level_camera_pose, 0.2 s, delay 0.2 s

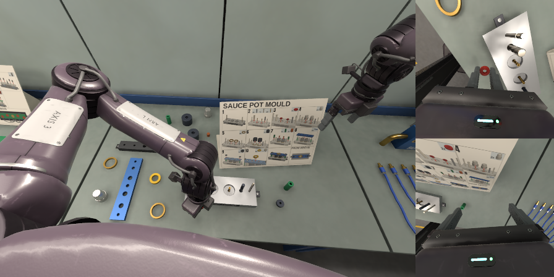R 438 447 386, 0 100 0, 96 0 28, 110. L -26 628 165, 0 100 0, 58 0 81, 23. Base. Camera 1580, 0 81 58, 100 0 0
R610612346500600500596500528110 L494657291500600500558500581023 B500500500

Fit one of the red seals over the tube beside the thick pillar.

L503653308500600500560500580021
